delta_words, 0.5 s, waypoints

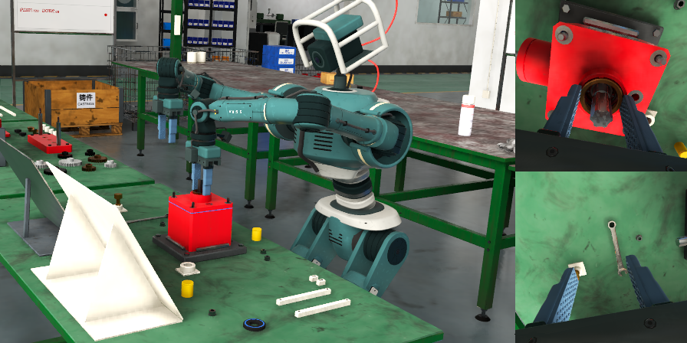R -253 407 2121, 0 100 -1, 56 0 -83, 56. L -123 485 1833, 0 100 1, 56 1 -83, 45. Base. Camera 654, 1 23 97, 100 -6 0

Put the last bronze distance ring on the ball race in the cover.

R right 0 tipaway 0 L down 1 cw 1 open 10 B500500500
